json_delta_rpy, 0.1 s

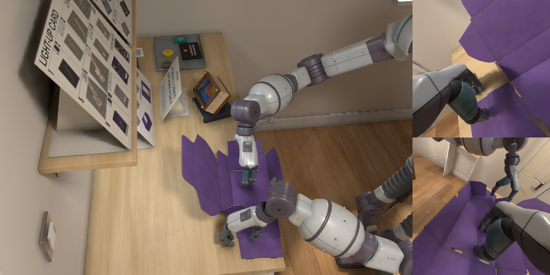R 660 -63 823, 0 0 -100, 16 99 0, 44, tips 21 26 153, 30 90 154, 6 90 154. L 729 200 828, -8 1 -100, -99 7 8, 50, tips 21 -23 153, 30 -93 154, 6 -93 154. Base. Camera 945 945 2063, -9 -70 -71, -99 12 1

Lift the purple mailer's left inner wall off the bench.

{"right": {"grip": 0.42}, "left": {"position": {"x": -2.3, "y": -0.3, "z": -1.3}}}
